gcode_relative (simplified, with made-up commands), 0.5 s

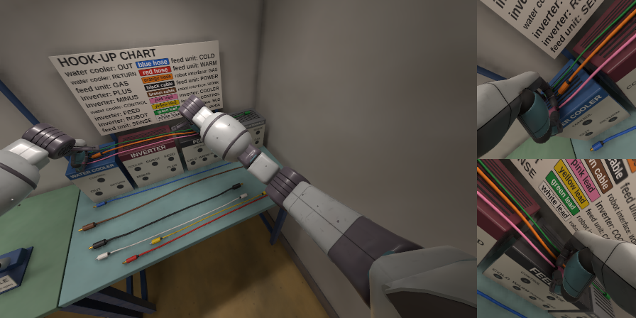R 885 16 213, 15 -26 -95, 96 25 9, 2, tips 24 41 133, 27 73 136, 9 55 80. L 756 517 214, 1 30 -95, -96 -25 -9, 2, tips 23 -43 133, 29 -73 136, 9 -56 79. Base. Camera 130 -17 736, 70 -15 -69, -21 -98 0

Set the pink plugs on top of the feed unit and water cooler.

T1 G91 G1 X0.0 Y0.0 Z0.0 A0.0 B0.0 C0.0 S14.1
T1 M100 (thumb) -1.1 -11.3 1.8
T1 M100 (index) -1.7 12.1 1.8
T1 M100 (middle) 0.0 -0.6 9.6
T2 G91 G1 X0.0 Y-0.2 Z0.3 A0.0 B0.0 C0.0 S9.1
T2 M100 (thumb) -0.1 9.1 1.3
T2 M100 (index) -0.7 -10.3 1.3
T2 M100 (middle) 0.0 1.2 2.0
